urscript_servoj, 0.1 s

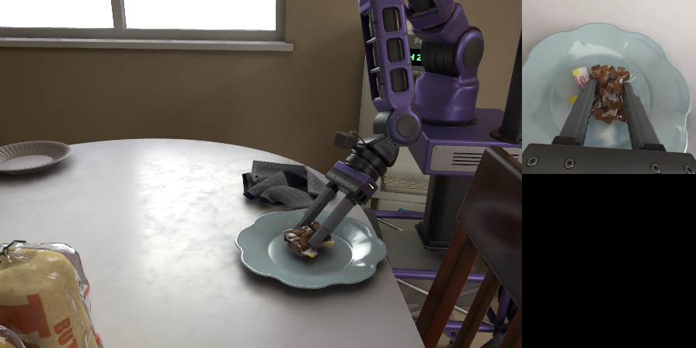R joints -38 44 26 131 39 -50 154, 331 413 30, 61 42 -67, 57 -82 0, 35. Torso joints 52. Camera 348 1127 438, 8 -92 -38, -100 -9 0
servoj([-0.6650, 0.7716, 0.4586, 2.2820, 0.6764, -0.8783, 2.6932])
rq_move(143)
set_torso([0.052])

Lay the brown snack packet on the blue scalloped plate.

servoj([-0.6651, 0.7918, 0.4561, 2.2774, 0.6618, -0.8918, 2.7013])
rq_move(146)
